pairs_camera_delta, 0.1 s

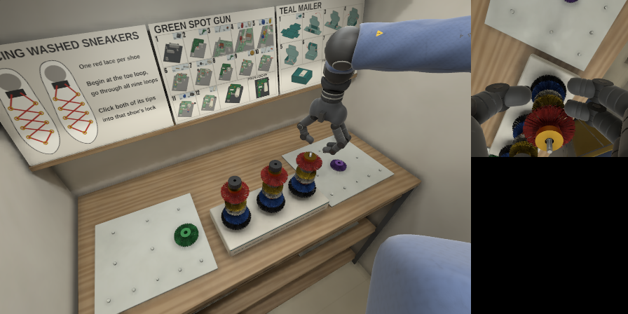R 284 -38 793, 4 74 67, 76 42 -50, 40, tips 0 -33 158, 15 30 160, -15 30 160. Base. Camera 1542, -2 -73 -68

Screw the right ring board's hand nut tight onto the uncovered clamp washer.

position x=+30 y=-13 z=+40 rotation rx=+0.6 ry=-1.7 rz=-1.8 grip=+2 thumb thumb_x=+0 thumb_y=+0 thumb_z=+0 index index_x=+0 index_y=+2 index_z=+0 middle middle_x=+0 middle_y=+2 middle_z=+0 | base forward=+0 left=+0 turn_left=+0.0
